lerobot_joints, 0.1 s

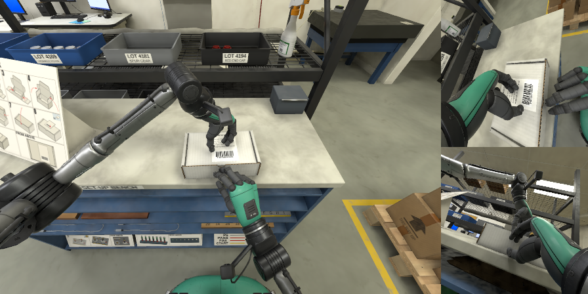R joints -27 10 -25 118 -5 24 11, 378 3 232, 79 53 -31, 35 1 94, 19, tips 15 30 124, 23 63 126, 7 64 125, -10 40 66, -21 39 60. L joints 58 25 -51 107 54 -88 13, 465 3 282, -9 11 -99, -66 74 14, 37, tips 15 -20 124, 23 -72 125, 6 -72 125, -10 -40 66, -21 -40 59. Torso joints 270. Base. Head 0 42. Camera 124 0 643, 68 0 -74, 0 -100 0
{"right_j1.pos": -26.6, "right_j2.pos": 10.3, "right_j3.pos": -24.7, "right_j4.pos": 118.2, "right_j5.pos": -5.2, "right_j6.pos": 23.5, "right_j7.pos": 10.9, "right_grip.pos": 20, "right_thumb_x.pos": 15.4, "right_thumb_y.pos": 29.7, "right_thumb_z.pos": 124.5, "right_index_x.pos": 23.2, "right_index_y.pos": 63.3, "right_index_z.pos": 125.6, "right_middle_x.pos": 6.7, "right_middle_y.pos": 63.9, "right_middle_z.pos": 125.3, "right_ring_x.pos": -9.7, "right_ring_y.pos": 40.4, "right_ring_z.pos": 65.6, "right_little_x.pos": -21.1, "right_little_y.pos": 38.8, "right_little_z.pos": 59.8, "left_j1.pos": 58.1, "left_j2.pos": 25.4, "left_j3.pos": -51.3, "left_j4.pos": 107.0, "left_j5.pos": 53.6, "left_j6.pos": -88.1, "left_j7.pos": 12.8, "left_grip.pos": 39, "left_thumb_x.pos": 14.8, "left_thumb_y.pos": -19.8, "left_thumb_z.pos": 124.4, "left_index_x.pos": 23.3, "left_index_y.pos": -71.8, "left_index_z.pos": 125.2, "left_middle_x.pos": 6.1, "left_middle_y.pos": -72.0, "left_middle_z.pos": 125.0, "left_ring_x.pos": -10.1, "left_ring_y.pos": -40.4, "left_ring_z.pos": 66.2, "left_little_x.pos": -21.0, "left_little_y.pos": -39.5, "left_little_z.pos": 59.3, "t1.pos": 270.0, "forward.pos": 0.0, "left.pos": 0.0, "turn_left.pos": 0.0, "pan.pos": 0.1, "tilt.pos": 42.0}

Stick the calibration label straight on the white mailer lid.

{"right_j1.pos": -26.6, "right_j2.pos": 10.4, "right_j3.pos": -24.7, "right_j4.pos": 118.3, "right_j5.pos": -5.2, "right_j6.pos": 23.5, "right_j7.pos": 11.0, "right_grip.pos": 20, "right_thumb_x.pos": 15.6, "right_thumb_y.pos": 30.4, "right_thumb_z.pos": 124.4, "right_index_x.pos": 23.4, "right_index_y.pos": 63.1, "right_index_z.pos": 126.5, "right_middle_x.pos": 6.7, "right_middle_y.pos": 63.7, "right_middle_z.pos": 125.2, "right_ring_x.pos": -9.8, "right_ring_y.pos": 41.0, "right_ring_z.pos": 65.1, "right_little_x.pos": -20.9, "right_little_y.pos": 38.8, "right_little_z.pos": 59.8, "left_j1.pos": 57.5, "left_j2.pos": 25.7, "left_j3.pos": -51.7, "left_j4.pos": 108.3, "left_j5.pos": 53.4, "left_j6.pos": -88.9, "left_j7.pos": 13.8, "left_grip.pos": 42, "left_thumb_x.pos": 14.9, "left_thumb_y.pos": -19.7, "left_thumb_z.pos": 124.4, "left_index_x.pos": 23.9, "left_index_y.pos": -75.0, "left_index_z.pos": 126.0, "left_middle_x.pos": 6.1, "left_middle_y.pos": -75.2, "left_middle_z.pos": 126.0, "left_ring_x.pos": -10.2, "left_ring_y.pos": -40.8, "left_ring_z.pos": 66.3, "left_little_x.pos": -21.3, "left_little_y.pos": -39.5, "left_little_z.pos": 59.3, "t1.pos": 269.7, "forward.pos": 0.0, "left.pos": 0.1, "turn_left.pos": 0.0, "pan.pos": 0.2, "tilt.pos": 42.0}
